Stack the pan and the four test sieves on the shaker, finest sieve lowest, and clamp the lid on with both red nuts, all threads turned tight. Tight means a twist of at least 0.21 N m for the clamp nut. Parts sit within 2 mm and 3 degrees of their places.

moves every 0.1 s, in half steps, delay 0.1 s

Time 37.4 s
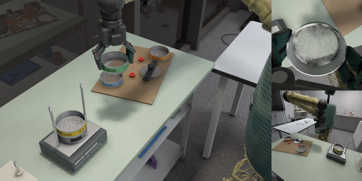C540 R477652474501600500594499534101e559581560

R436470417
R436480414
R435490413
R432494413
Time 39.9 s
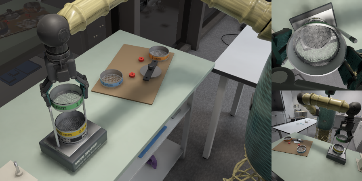C540 R444659431500600500594500534101e525587517

R500574500
R501552499
R503532500
R501522499
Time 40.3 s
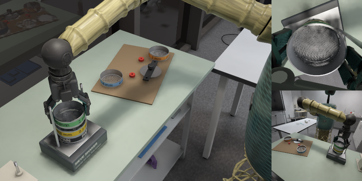C540 R443675431500600500594500534101e523595518

R500512500
hold
hold
R500498500
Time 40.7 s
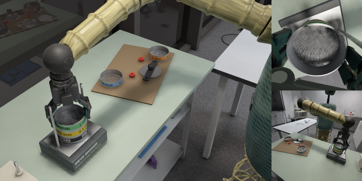C540 R443678431500600500594500534101e522596518

hold
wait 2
R501500499500500500511
hold
hold
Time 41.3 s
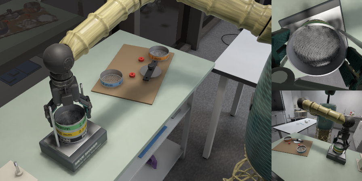C540 R444678431500600500594500534110e523596518

hold
R500492500
R500474500
R499450499
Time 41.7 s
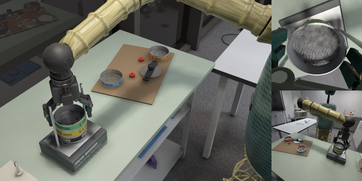C540 R444677431500600500594500534112e523596518

R499424499
R500406500
R501394499
R504396504
